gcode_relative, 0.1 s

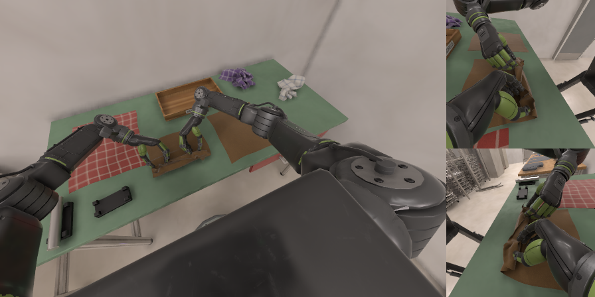R 436 -61 889, -69 3 -72, 8 100 -4, 24, tips 15 30 124, 21 69 125, 4 70 125, -13 64 122, -28 66 109. L 438 90 890, -69 -3 -72, -9 99 5, 36, tips 15 -21 125, 21 -73 125, 4 -72 126, -12 -73 122, -28 -75 109. Base. Head -25 58. Camera 87 -29 1428, 48 -22 -85, -42 -91 0

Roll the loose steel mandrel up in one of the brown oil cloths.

T1 G91 G1 X4.3 Y-1.2 Z1.6 A0.0 B-1.1 C0.0 S24.5
T2 G91 G1 X4.3 Y0.9 Z1.6 A-0.2 B-1.5 C0.0 S36.2
